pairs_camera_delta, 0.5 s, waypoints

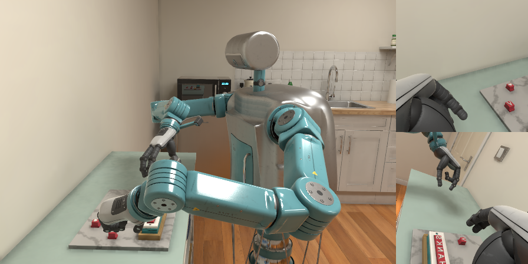R -100 120 966, 10 99 -5, -59 2 -81, 96, tips 15 -24 116, 21 118 117, 4 118 118. L -153 205 688, 1 66 75, 100 2 -3, 16, tips 15 -25 125, 15 -69 126, 7 -43 74. Base. Camera 490, 1 -97 -23

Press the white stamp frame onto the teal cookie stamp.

R: position x=+3 y=-6 z=+6 rotation rx=-0.7 ry=+2.0 rz=-0.3 thumb thumb_x=+0 thumb_y=+0 thumb_z=+0 index index_x=+0 index_y=+0 index_z=+0 middle middle_x=+0 middle_y=-1 middle_z=+0 | L: position x=+0 y=+0 z=+0 rotation rx=+0.0 ry=+0.0 rz=+0.0 grip=-1 thumb thumb_x=+0 thumb_y=+0 thumb_z=+0 index index_x=+0 index_y=+0 index_z=+0 middle middle_x=+0 middle_y=+0 middle_z=+0 | base forward=+0 left=+0 turn_left=+0.0
